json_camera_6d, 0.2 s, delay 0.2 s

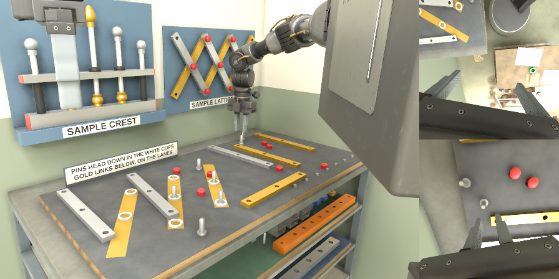R 129 -45 1281, -1 95 30, 79 19 -58, 26. L -169 -61 374, -1 95 30, 41 28 -87, 110. Camera 433, 1 -95 -30
{"right": {"position": [0.129, -0.045, 1.281], "rotation": [0.609, -0.228, 0.760, 0.793, 0.191, -0.578], "gripper": 0.026}, "left": {"position": [-0.169, -0.061, 0.374], "rotation": [0.910, -0.112, 0.399, 0.414, 0.278, -0.867], "gripper": 0.110}}

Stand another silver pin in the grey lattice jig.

{"right": {"position": [0.135, -0.048, 1.303], "rotation": [0.610, -0.234, 0.757, 0.793, 0.194, -0.578], "gripper": 0.026}, "left": {"position": [-0.169, -0.061, 0.373], "rotation": [0.910, -0.112, 0.399, 0.414, 0.278, -0.867], "gripper": 0.110}}
